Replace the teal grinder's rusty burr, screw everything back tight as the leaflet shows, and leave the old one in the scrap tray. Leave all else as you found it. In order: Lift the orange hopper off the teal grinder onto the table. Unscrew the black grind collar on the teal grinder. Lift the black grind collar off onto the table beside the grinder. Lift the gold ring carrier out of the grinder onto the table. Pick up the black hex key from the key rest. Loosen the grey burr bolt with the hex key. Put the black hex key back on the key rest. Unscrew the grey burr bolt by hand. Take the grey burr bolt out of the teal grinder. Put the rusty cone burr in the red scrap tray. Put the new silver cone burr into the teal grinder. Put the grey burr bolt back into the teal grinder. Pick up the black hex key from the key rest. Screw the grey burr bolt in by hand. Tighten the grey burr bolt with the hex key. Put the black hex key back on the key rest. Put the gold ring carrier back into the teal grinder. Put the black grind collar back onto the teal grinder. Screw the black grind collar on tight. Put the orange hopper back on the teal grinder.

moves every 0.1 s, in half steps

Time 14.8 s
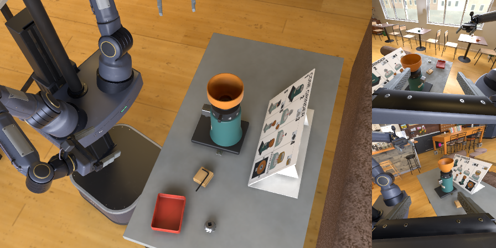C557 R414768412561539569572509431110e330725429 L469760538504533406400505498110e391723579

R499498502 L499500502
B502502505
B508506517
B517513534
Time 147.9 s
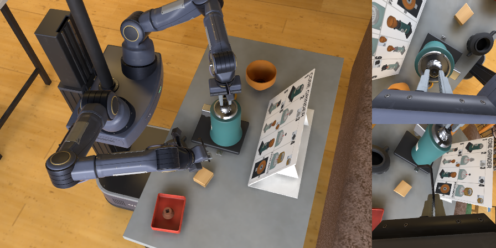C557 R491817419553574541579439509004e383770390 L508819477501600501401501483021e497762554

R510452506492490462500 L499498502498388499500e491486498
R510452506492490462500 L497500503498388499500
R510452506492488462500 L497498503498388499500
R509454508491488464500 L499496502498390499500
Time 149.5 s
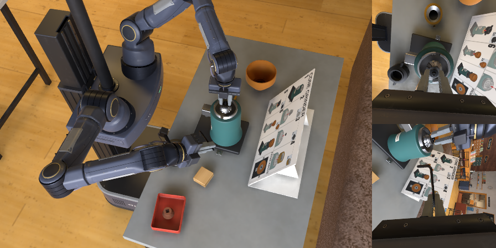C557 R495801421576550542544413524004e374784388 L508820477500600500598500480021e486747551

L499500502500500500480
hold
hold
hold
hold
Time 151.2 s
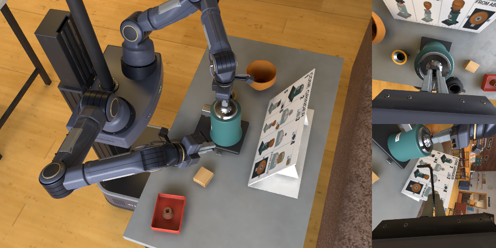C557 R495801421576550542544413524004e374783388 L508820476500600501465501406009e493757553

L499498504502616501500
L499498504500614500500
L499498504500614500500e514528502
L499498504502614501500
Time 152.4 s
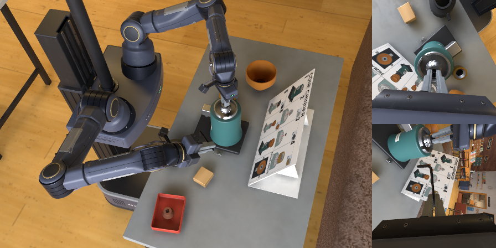C557 R495801421576550542544413524004e374784388 L508820476501600500467500594009e500770554

L500498503500614500500
L500498503501616498500
L500498503501616498500e507522495
L500498503501616498500
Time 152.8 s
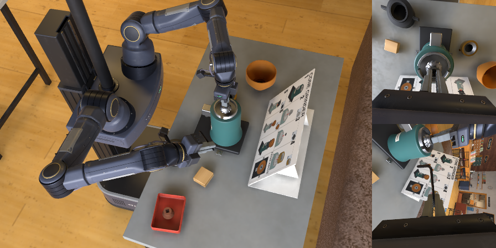C557 R495801421576550542544413524004e374784388 L508820476501600500546500589009e501773554

L500498503502616501500
L500498503500606500500
L500498503500570500500
hold
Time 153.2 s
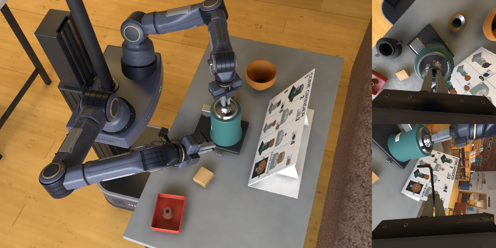C557 R495801421576550542544413524004e374784388 L508820476500600500592500539009e502776554

hold
hold
L499498502500500500500
hold
hold
hold
L499498502500500500500
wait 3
L499498502500498500511
hold
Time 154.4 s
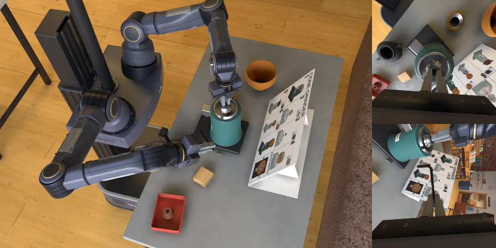C557 R495801421576550542544413524004e374784388 L508820476499600500593501536009e502776553

hold
hold
hold
hold
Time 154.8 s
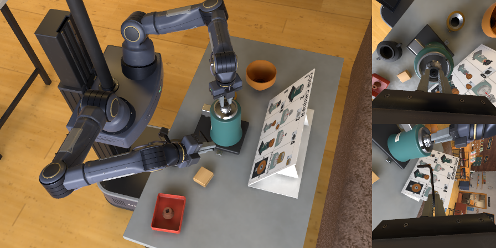C557 R495801421576550542544413524004e374784388 L508820476499600500593501536020e502776553

L497498503498490499500
L499498504500450497500
L499498504500408497500
L499498502498390499500
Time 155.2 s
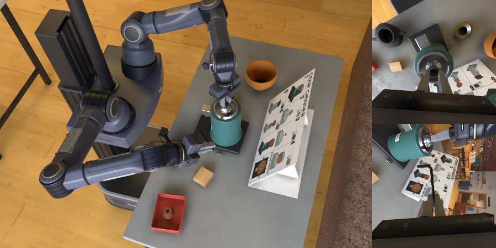C557 R495801421576550542544413524004e374784388 L508820477501600500570499572020e501774554

L499496502498386499500e496488502
L499498502499384502500
L499498504500386500500
L499498504498386499500
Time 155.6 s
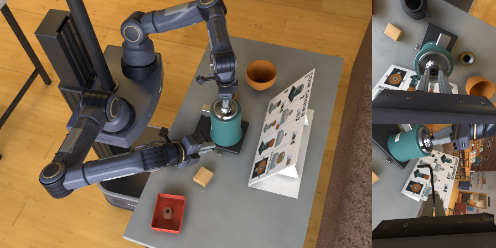C557 R495801421576550542544413524004e374784388 L508820477501600500505499600020e500771554

L497498503498386499500
L499498502498384499500e494486498
L499498502498382499500
L499498502498386499500
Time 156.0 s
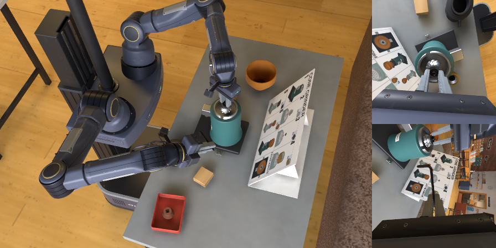C557 R495801421576550542544413524004e374784388 L508820476501600501431500573020e499767554

L497498503498384499500
L499498504498386499500
L497500503499386502500
L499498502499384502500e493486496
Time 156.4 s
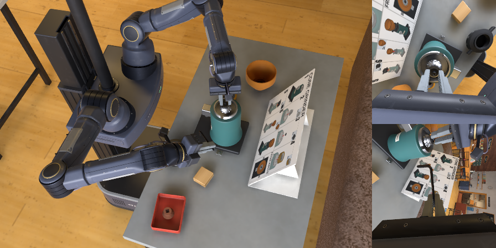C557 R495801421576550542544413524004e374784388 L508820477501600501400501499020e496762554

L499498502498386499500
L497498503500386497500
L499498504498386499500
L500498503500386500500
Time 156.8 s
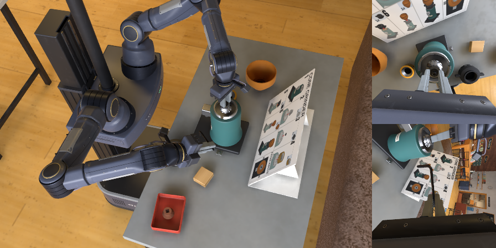C557 R495801421576550542544413524004e374784388 L508820477500600501440501420020e494758554

L500498503500386500500
L497498500500386500500e488484495
L497498503498386499500
L499498504498386499500
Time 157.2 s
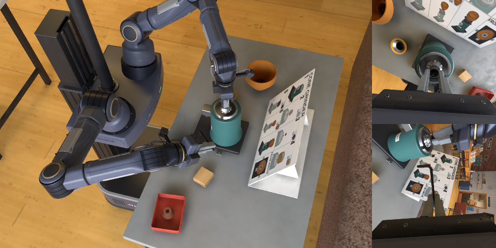C557 R495801421576550542544413524004e374784388 L508820477500600500516500401020e491754553

L497498503498384499500
L499500502500384500500
L499500502500386500500
L499500502500384500500
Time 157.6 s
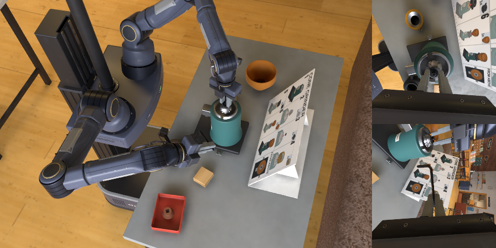C557 R495801421576550542544413524004e374784388 L508820476500600500577500437020e488749551

L497500503498396499500e487486494
L497500503500436500500
L499498504500476500500
hold
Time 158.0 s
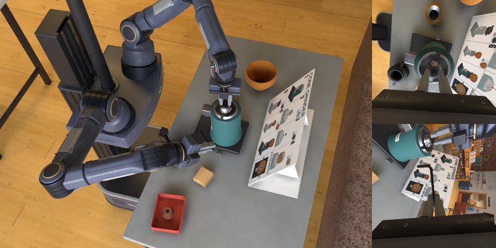C557 R495801421576550542544413524004e374784388 L508820477500600500598500481020e486747551

L499498502500500500480
hold
hold
hold
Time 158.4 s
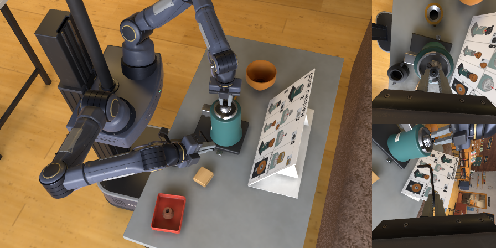C557 R495801421576550542544413524004e374784388 L508820476500600500598500481020e486747550

hold
hold
hold
hold
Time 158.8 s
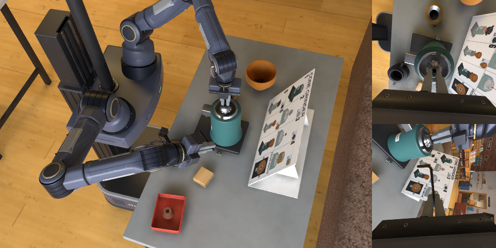C557 R495801421576550542544413524004e374784388 L508820476500600500598500481008e486747550

L500498503498510499500
L500500503500550500500
L499500504500590500500
L499500504500610500500
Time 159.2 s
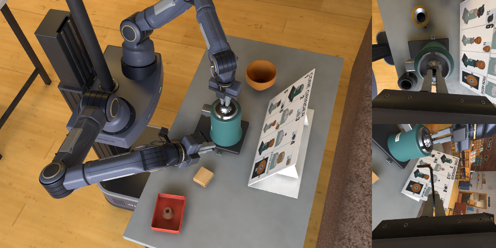C557 R495801421576550542544413524004e374784388 L508820476500600500582500443008e487749551

L499500504500614500500
L499500504500616500500
L499500504500614500500
L499500504500614500500
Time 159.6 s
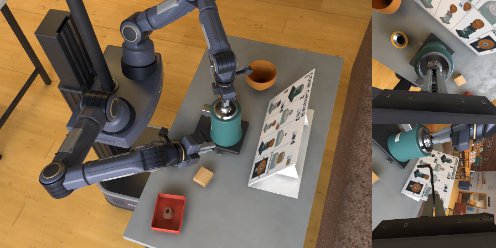C557 R495801421576550542544413524004e374784388 L508820476500600500513500401008e490753553

L499500504502614501500
L499500504502614501500e520528501
L499500504500616500500
L499500504500616500500
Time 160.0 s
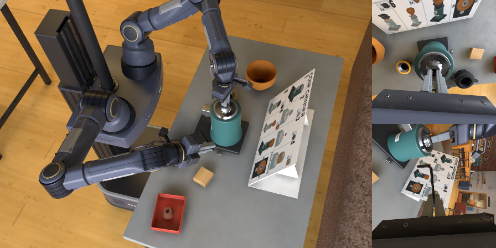C557 R495801421576550542544413524004e374783388 L508820476500600500437501422008e494758553

L499500504500614500500
L499500504502616501500
L499500504502614501500
L499500504500616500500e513528500
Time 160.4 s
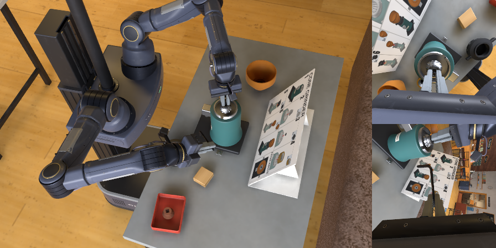C557 R495801421576550542544413524004e374783388 L508820476500600501401501483008e496762554

L499500504500614500500
L499500504500614500500
L499500504502616501500
L499500504503614500500
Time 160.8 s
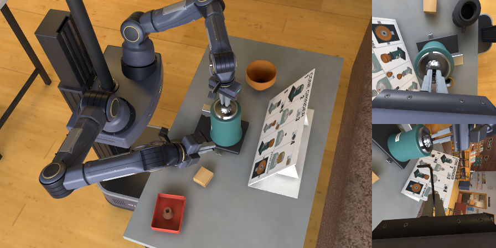C557 R495801421576550542544413524004e374784388 L508820476501600500427500568008e498766554

L500500503500614500500
L500500503500614500500e510524498
L500500503502614501500
L500500503503614500500
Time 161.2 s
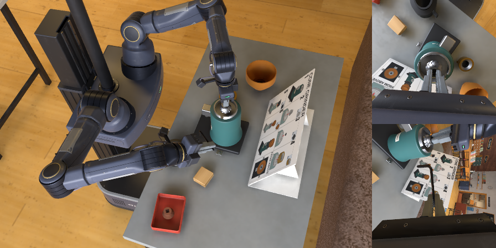C557 R495801421576550542544413524004e374784388 L508820476500600500499500600008e500771554

L500500503500612500500
L500500503500614500500e507520498
L500500503500614500500
L500500503500614500500
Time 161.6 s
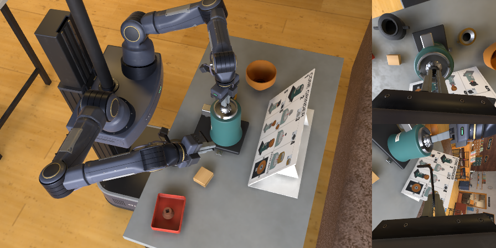C557 R495801421576550542544413524004e374784388 L508820476500600500571500570008e501774554

L500500503500606500500
L500500503500568500500
hold
hold
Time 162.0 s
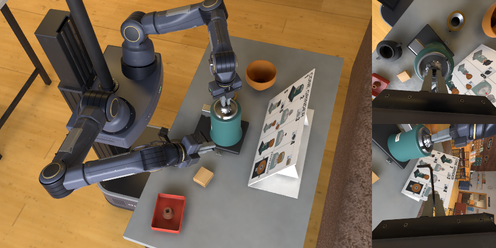C557 R495801421576550542544413524004e374784388 L508820476500600500593500537008e502776554

L499498502500500500500
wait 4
L499498502500500500500
hold
hold
hold
L499498502500500500512
hold
hold
hold
